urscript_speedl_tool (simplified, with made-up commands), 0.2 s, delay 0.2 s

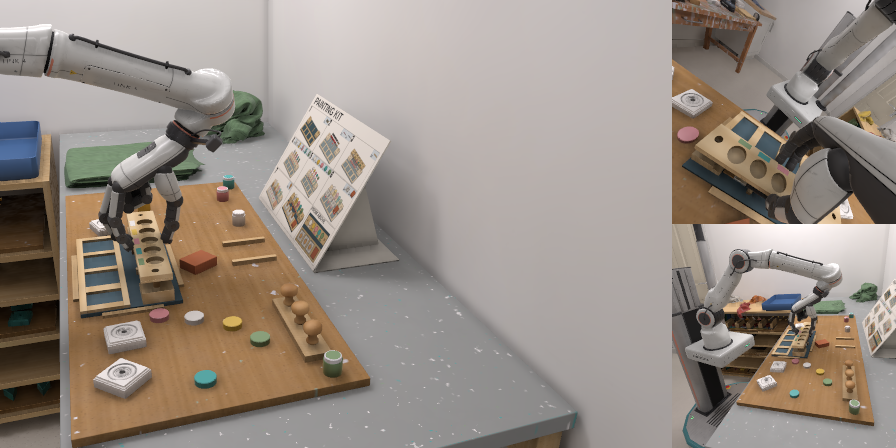R -340 532 1133, 0 100 0, -94 0 -35, 49, tips 21 30 176, 34 100 178, 9 100 178, -14 60 80, -31 59 72. Base. Camera 1416, 2 40 92, 100 -4 0

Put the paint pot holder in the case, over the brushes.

speedl(in_tool([0.000, 0.003, 0.027, 0.00, 0.00, 0.00]), a=5)
rq_move(191)
set_thumb([0.000, 0.000, 0.000])
set_index([0.000, 0.000, 0.000])
set_middle([0.000, 0.000, 0.000])
set_ring([0.000, 0.000, 0.000])
set_little([0.000, 0.000, 0.000])
set_base([0.000, 0.000, 0.00])
